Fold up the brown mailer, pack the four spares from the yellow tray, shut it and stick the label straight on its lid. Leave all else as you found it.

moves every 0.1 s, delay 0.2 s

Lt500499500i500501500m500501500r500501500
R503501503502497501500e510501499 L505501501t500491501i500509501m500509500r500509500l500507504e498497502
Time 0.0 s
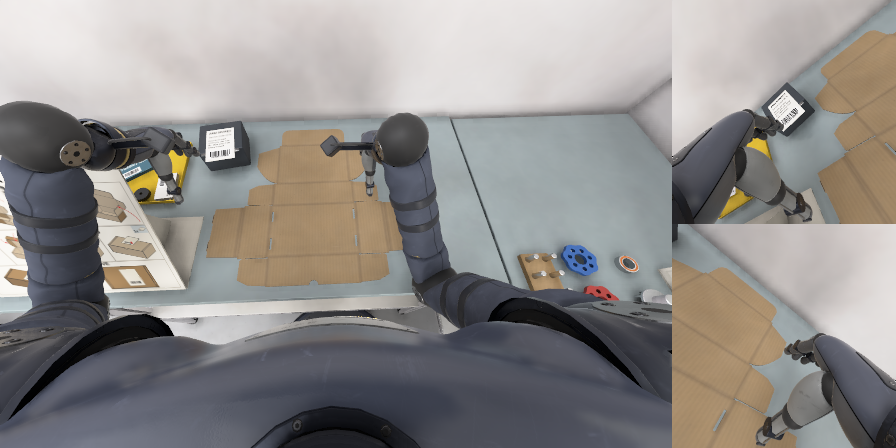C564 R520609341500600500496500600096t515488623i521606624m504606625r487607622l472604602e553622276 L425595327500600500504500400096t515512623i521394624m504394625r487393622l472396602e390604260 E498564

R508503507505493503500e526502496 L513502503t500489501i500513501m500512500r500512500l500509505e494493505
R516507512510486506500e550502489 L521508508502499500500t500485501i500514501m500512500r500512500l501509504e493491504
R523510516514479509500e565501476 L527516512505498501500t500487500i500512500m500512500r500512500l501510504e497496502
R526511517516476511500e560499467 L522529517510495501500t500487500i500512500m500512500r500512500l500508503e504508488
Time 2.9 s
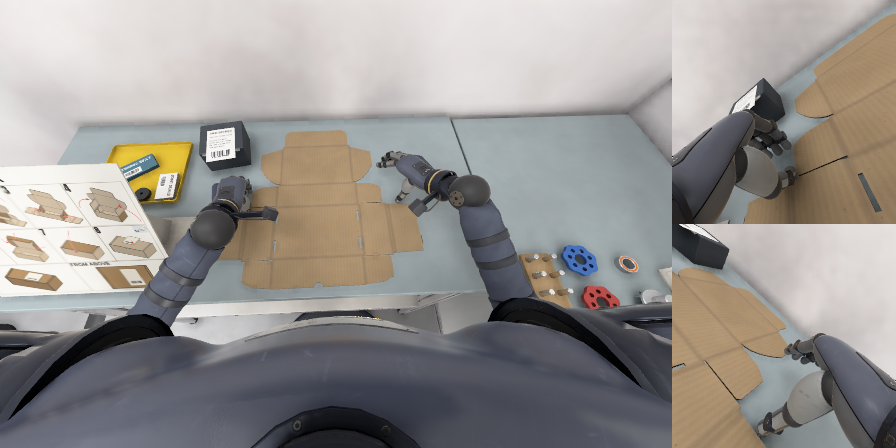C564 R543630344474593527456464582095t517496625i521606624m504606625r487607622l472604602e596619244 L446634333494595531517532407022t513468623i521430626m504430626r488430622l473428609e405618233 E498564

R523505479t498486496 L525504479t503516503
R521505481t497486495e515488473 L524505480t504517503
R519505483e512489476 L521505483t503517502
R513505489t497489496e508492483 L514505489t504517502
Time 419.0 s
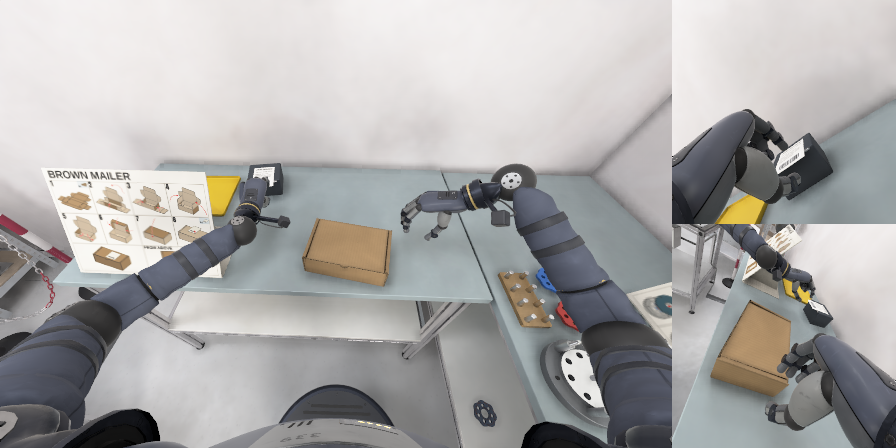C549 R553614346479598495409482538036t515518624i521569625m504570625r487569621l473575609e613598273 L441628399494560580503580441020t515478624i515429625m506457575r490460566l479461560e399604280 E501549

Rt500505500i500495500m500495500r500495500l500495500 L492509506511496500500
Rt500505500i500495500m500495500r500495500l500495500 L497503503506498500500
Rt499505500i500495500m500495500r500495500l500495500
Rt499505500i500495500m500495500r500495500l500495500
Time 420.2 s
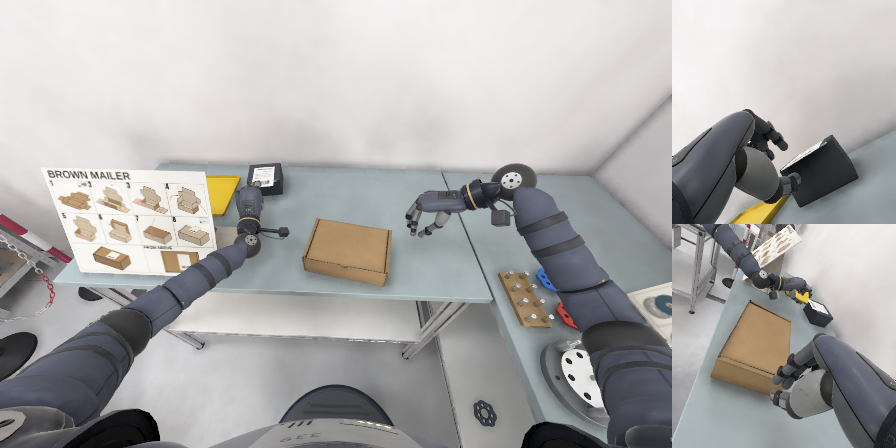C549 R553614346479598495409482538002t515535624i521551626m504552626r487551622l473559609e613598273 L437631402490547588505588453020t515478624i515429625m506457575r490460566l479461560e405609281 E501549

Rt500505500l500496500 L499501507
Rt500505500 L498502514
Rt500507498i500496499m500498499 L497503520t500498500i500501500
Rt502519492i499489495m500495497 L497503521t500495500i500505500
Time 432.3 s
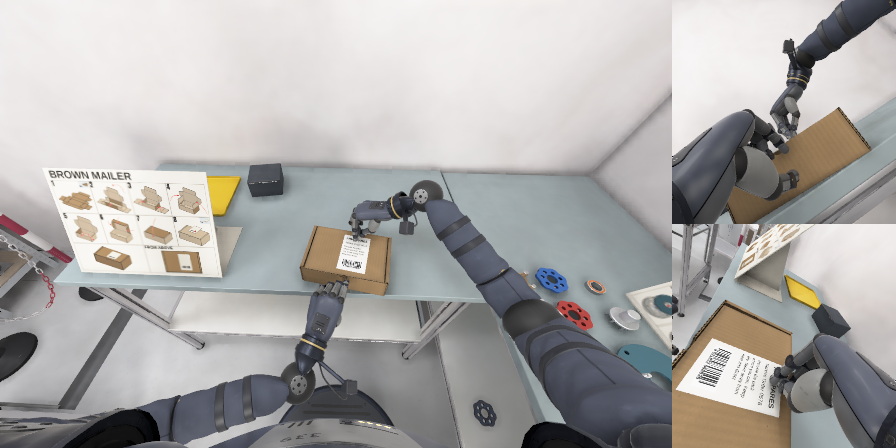C549 R517631355479598497409482537000t515548620i524551626m504545621r487551622l473553609e591607286 L507640318534547581482588457013t515473624i516434625m507456574r490460566l479460559e410624246 E501549

Rt498488502i501506502m498510505r500505501l499505501 L502505501
R501508500498500498500t497478503i501516503m498518505r500515501l499511501 L503508501
R501506501497500496500t497472502i502522503m498528505r500519501l499518500 L503506504
R499505502497500495500i501522502m499523504r500513499l500516499 L502503506
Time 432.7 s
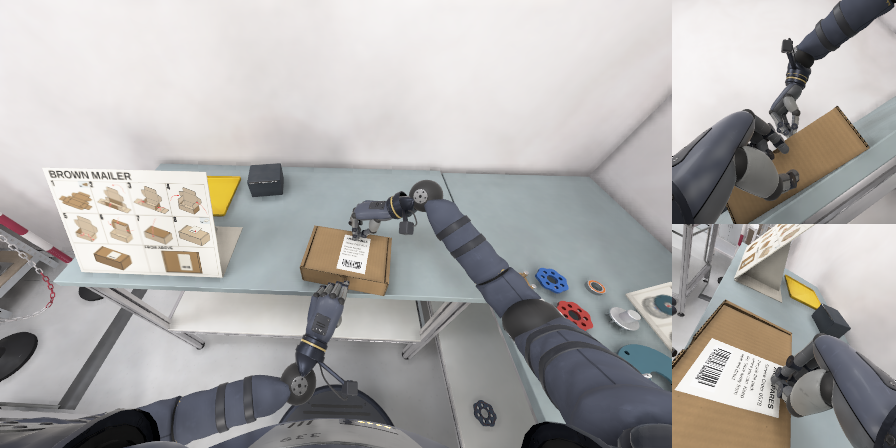C548 R517630355480598496409483538003t514537621i524559628m503551623r487560623l472561610e590607286 L508642318534547581482588457013t515473624i516434625m507456574r490460566l479460559e410625246 E501549

R498504502497500495500t499480502i499515499m500518502r500509499 L500502506
R499503501498499495500t500484504i498507499m501516501r500505499l501505500
R500502500498499495500t501486504i498500498m502514500 Li499499500
R500501500497500496500t502488504i498497498m502506500
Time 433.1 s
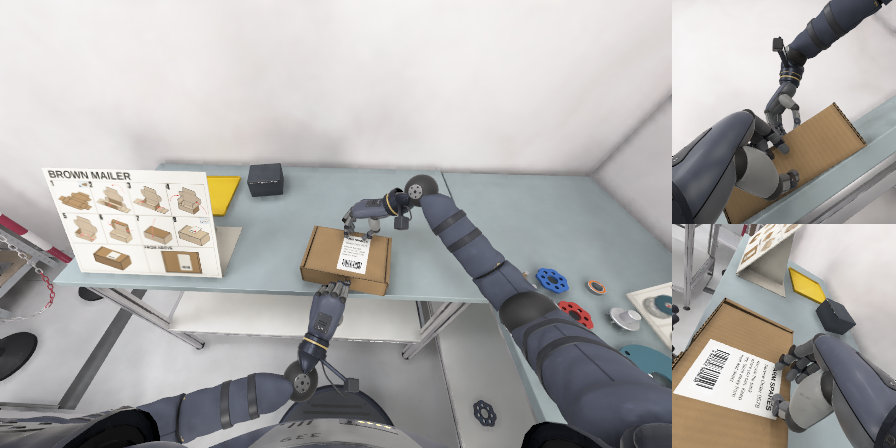C549 R517630355487599493408491537039t514522622i523578628m503576625r487572622l473574609e589605289 L508642319534547581482588457013t515473624i516435625m507456574r490460566l479460559e411625246 E501549

R500501499498500497500i499497498m500497500
R499502498499500497500t502495502i499499499m499493500 Li499498501
R499502495t502498502
R499502493t502500501m500497500
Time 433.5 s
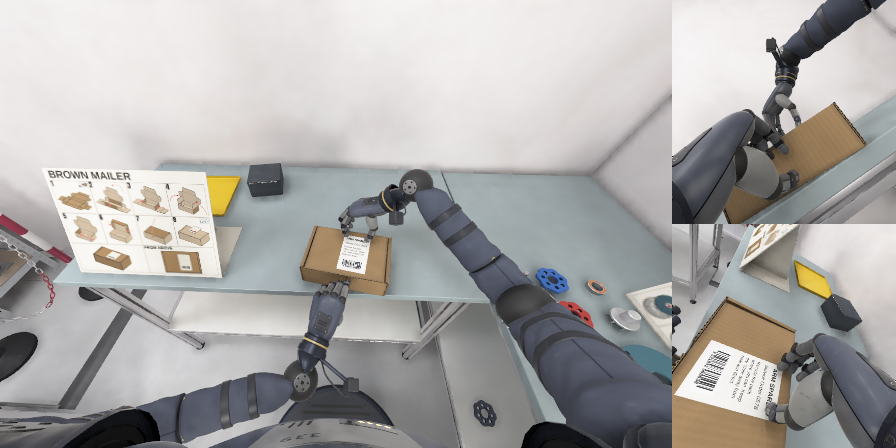C549 R516630355492599491407496537045t514514625i522574626m504575625r487573622l473575610e588603291 L508642319534547581482588457013t515473624i515435625m507456574r490460566l479460559e411625246 E501549

R500502492t503503501i499499499
R499503491t503504500 Li499497500
R499503493t503505500i500499500
R499503494t503505500
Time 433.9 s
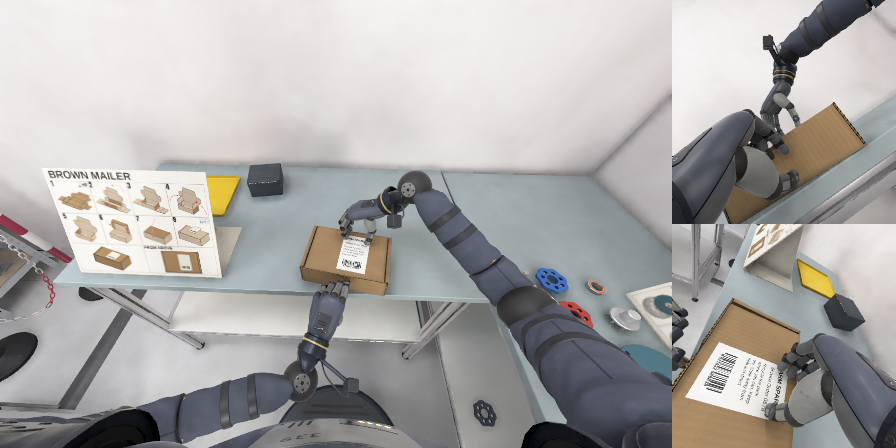C549 R515629352493599491407496538042t515516626i521573625m504573625r487573622l473575610e589604290 L508642319534547581482588457012t515473624i515435625m507456574r490460566l479460559e411625246 E501549

R499504493t502505499 Li500496501
R498505491t502504499
R497505486t502504499
R496505482
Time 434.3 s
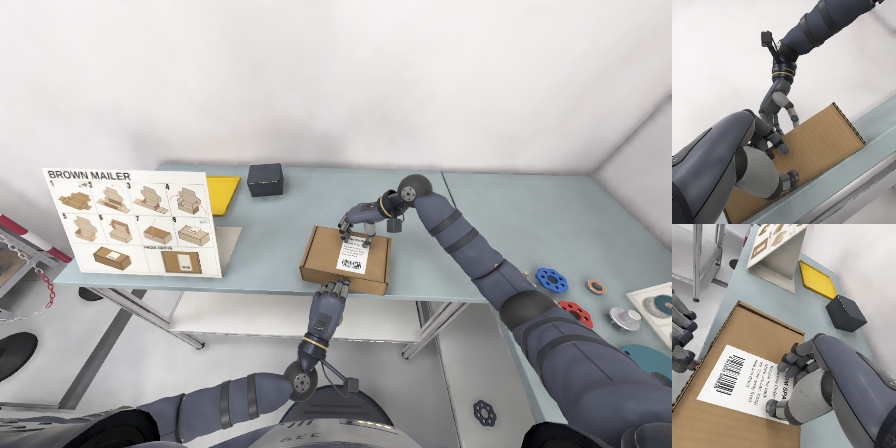C549 R515630348493599491407496537037t515521625i521572626m504573625r487573622l473575610e590605288 L508642319534547581482588457013t515473624i515434625m507456574r490460566l479460559e411625246 E501549

R496505479 Li499496501
R496504477t502499500
R495504476 Li499495501
R495504477t502497500
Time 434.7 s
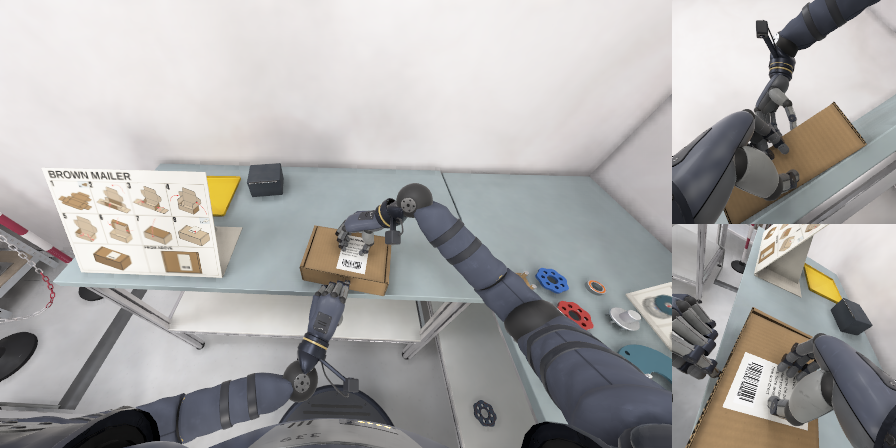C549 R513630339492599491407496538034t516524624i521572626m504573625r487573622l473575610e592608284 L508642319534547581482588457013t515473624i515434626m507456574r490460566l479460559e411625246 E501549

R496504480
R498503485
R499503491t501497501m501500501 Li499495500
R500503496
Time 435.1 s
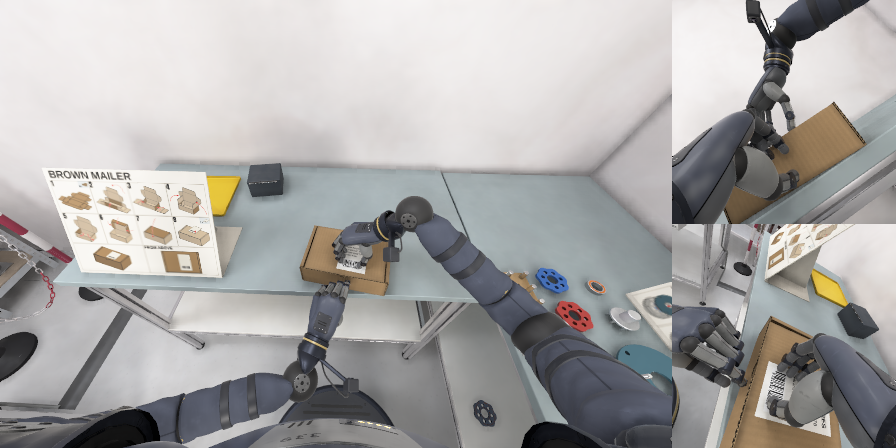C549 R511630332492599491407496538035t516522624i521572626m504573625r487573622l473575610e594610280 L508642319534547581482588457013t515473624i515434626m507456574r490460566l479460559e411625246 E501549

R500502498
R500502499t500497500m500501501 Li499495501
R501501500
R501499501 L500500500
R501498502t499500500 L500500499
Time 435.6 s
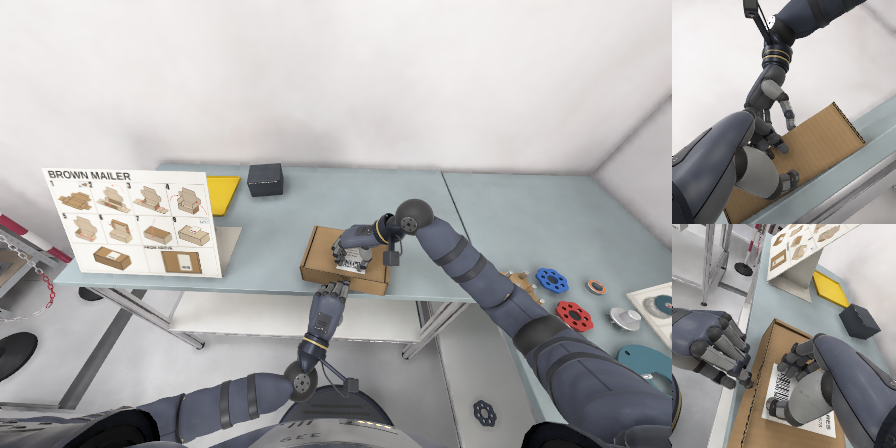C549 R511630331492599491407496538037t516520625i521572626m504572626r487573622l473575610e594610280 L508642319534547581482588457013t515473624i515433625m507456574r490460566l479460559e411625246 E501549

Rt499501500m500501500 L500500498
R500498501t499502500m500500499 Li500499500
R500498500 Li500502500
L500500499i501504499
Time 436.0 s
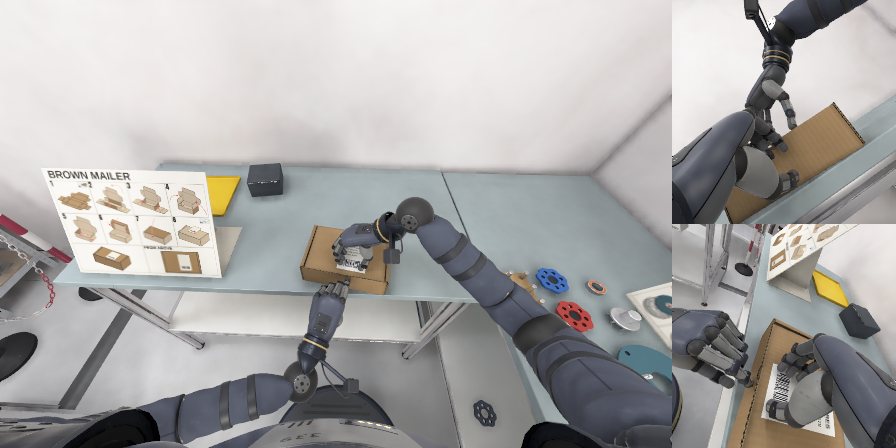C549 R511630332492599490407496537038t515520625i521572626m504573626r487573622l473575610e594609280 L508642318534547581482588457015t515473624i514429626m507456574r490460566l479460559e411625246 E501549

hold
hold
hold
R501493500
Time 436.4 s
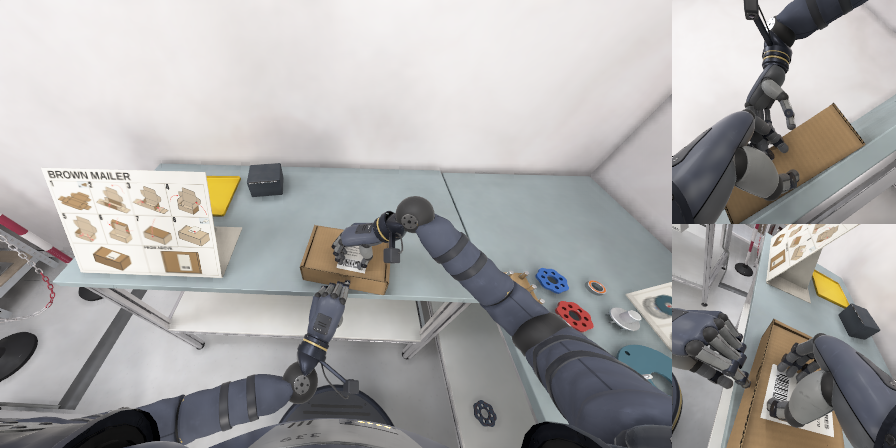C549 R511629332492599490407496537037t515521625i521572626m504573625r487573622l473575610e594609280 L508642318534547581482588456013t515473624i515433625m507456574r490460566l479460559e411625245 E501549

R503485499t500496500i500504500m500504500r500504500l500504500
R509476498t500488500i500512500m500512500r500512500l500513500 L500500502
R516470496t500480500i500520500m500520500r500517501l499519498 L501500506
R529470492t500475500i500525500m500524500r500523501l499521494 L503500510
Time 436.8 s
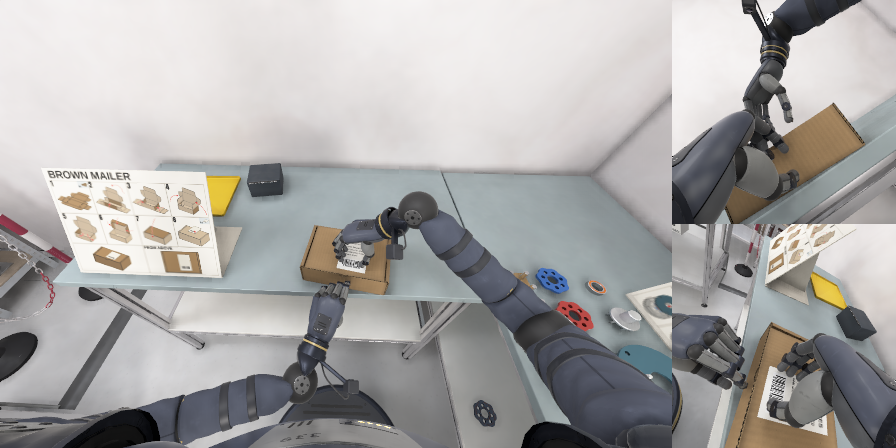C549 R514621331492599491407496538051t515514625i521580626m504580625r487581622l473584610e595607282 L508642319534547581482588456013t515473624i515433625m507456574r490460566l479460559e411625246 E501549

R541475489t500477498i500522498m500522500r500523500l500514494 L503500514
R548479487m500514500l500511495 L504500515
R549479486 L504500515
R548480487 L502500511i499500501
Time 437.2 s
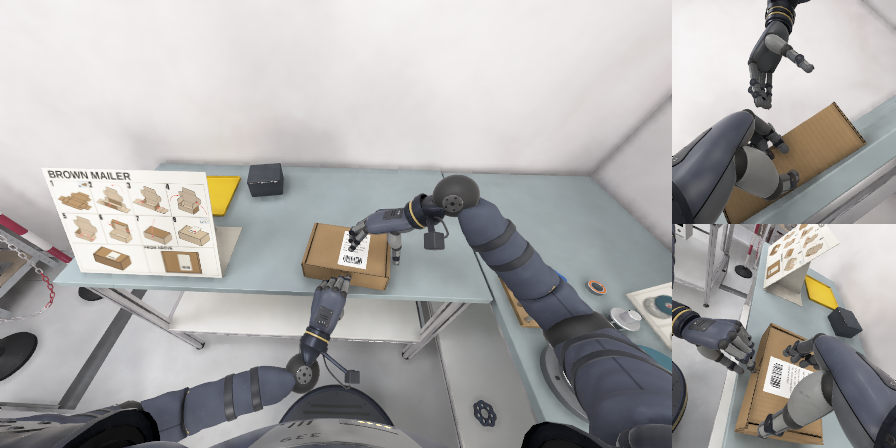C549 R532610326492599491407496538096t515489623i521602625m504605626r487606622l472603603e608601277 L509642325534547581482588457013t515473624i516434625m507456574r490460566l479460559e413626249 E501549

R544482488 L500500506
R531488491 L499499497
R516494495 L496497489
R506497499 L487495485499501500500
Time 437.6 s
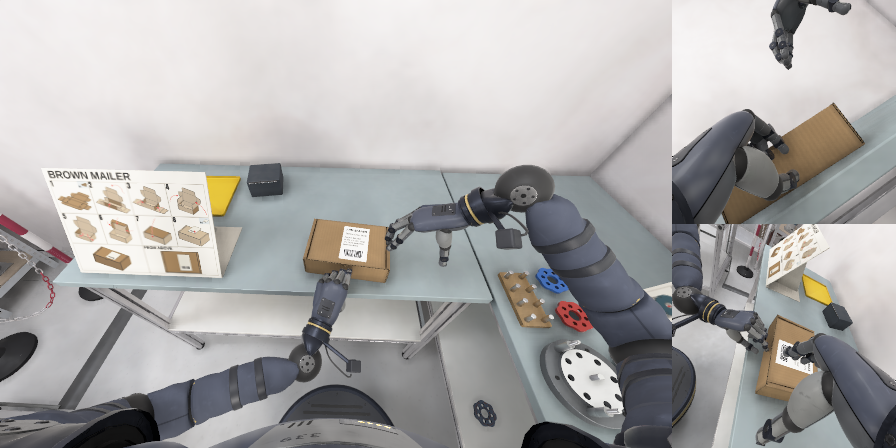C549 R548604322492599491407496538096t515488623i521602625m504606626r487607622l472603603e620594267 L509642325534547581482588456013t515473624i515434626m507456574r490460566l479460559e413626250 E501549

R501499500 L476493487499503501500t500503500i500497499
L463489496498506502500t500511500i500488499
L452486505496507502500t500519500i500480500e447464507
L447484510495508502500t500525500i500475500
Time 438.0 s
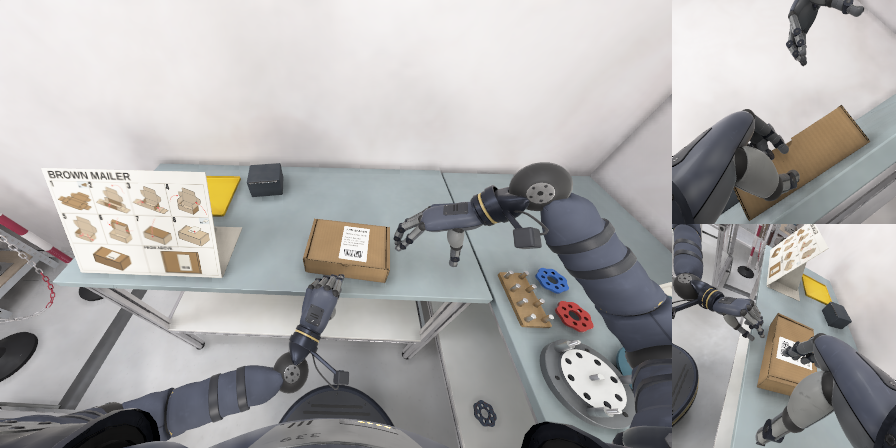C549 R549603321492599491407496537096t515488623i521602625m504606626r487607622l472603603e621593266 L497638322538550578477586455023t515479624i515427625m507456574r490460566l479460559e401620247 E501549

L447483511495508502500t500527500i500475500
L447482511494507503500t500522498i500480498
L449482512494507504500
L454484511495506504500t500505499
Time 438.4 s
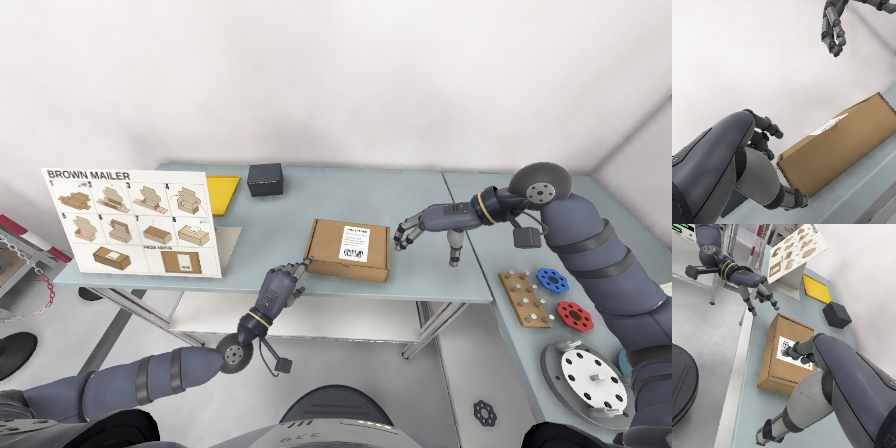C549 R549603321492599490407496537096t515488623i521602625m504606626r487607622l472603603e622593266 L473631326544558568468581451068t515509624i515396624m507456574r490460566l479460559e378597249 E501549

L461487509495505503500
L476492506497503502500
L490496503499501501500
L497499501
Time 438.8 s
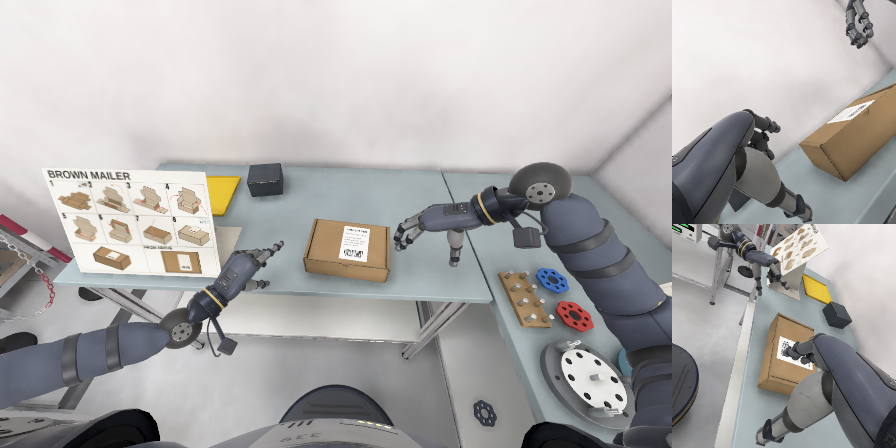C549 R549603321492599490407496537096t515488623i521602625m504606626r487607622l472603603e622593266 L459626329546564561462577448072t515512623i515394624m507456574r490460566l479460559e368578249 E501549

hold
hold
hold
hold
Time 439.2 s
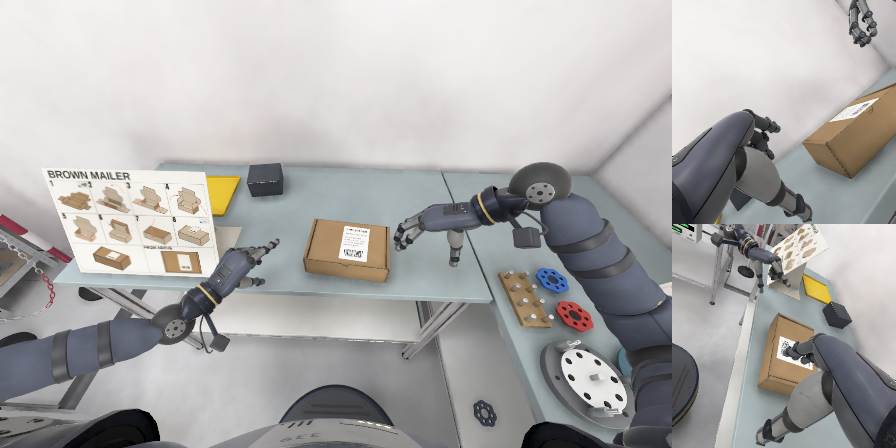C549 R549603321492599490407496537096t515488623i521602625m504606626r487607622l472603603e621593266 L459626329546564561462577448072t515512623i515394624m507456574r490460566l479460559e368577249 E501549

hold
hold
hold
hold
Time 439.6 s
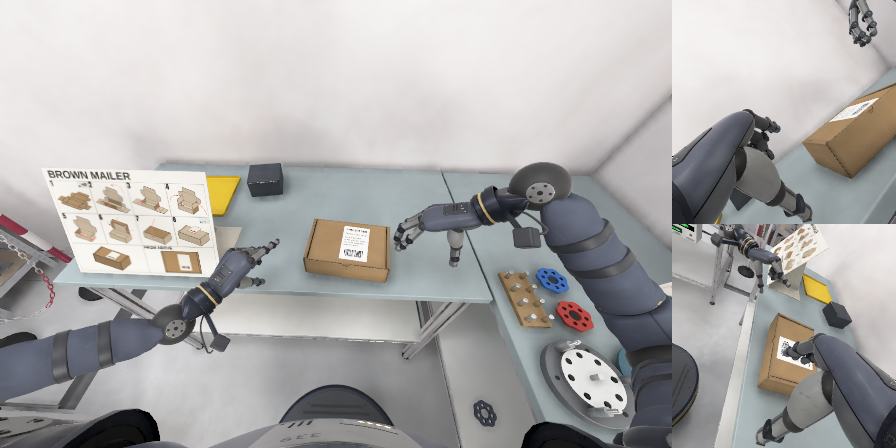C549 R549603321492599490407496537096t515488623i521602625m504606626r487607622l472603603e621593266 L459626329546564561462577448072t515512623i515394624m507456574r490460566l479460559e368577249 E501549

hold
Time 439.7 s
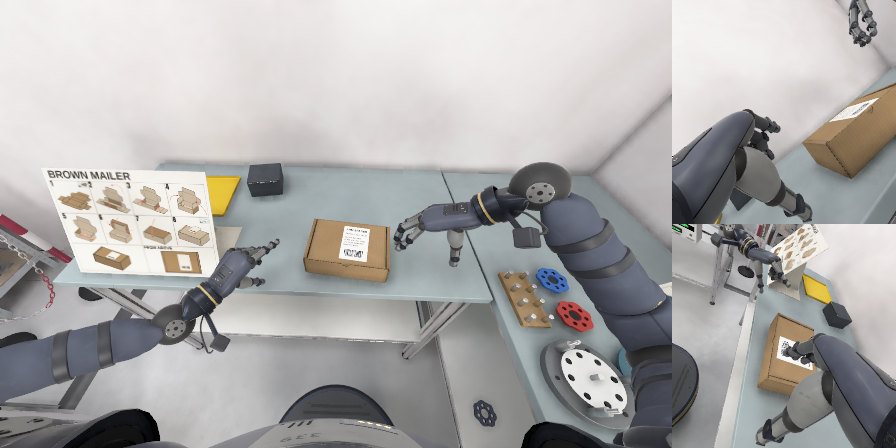C549 R549603321492599490407496537096t515488623i521602625m504606626r487607622l472603603e621593266 L459626329546564561462577448072t515512623i515394624m507456574r490460566l479460559e368577249 E501549

hold
hold
hold
hold
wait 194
done
